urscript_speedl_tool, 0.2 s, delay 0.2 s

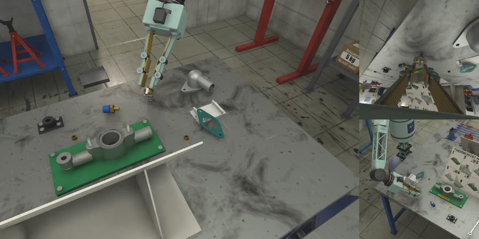R -91 468 610, -27 67 -69, 93 0 -36, 26. Camera 538, 1 73 68, 100 -2 0

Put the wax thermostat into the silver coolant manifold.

speedl(in_tool([0.000, 0.000, 0.000, 0.00, 0.00, 0.00]), a=5)
rq_move(255)
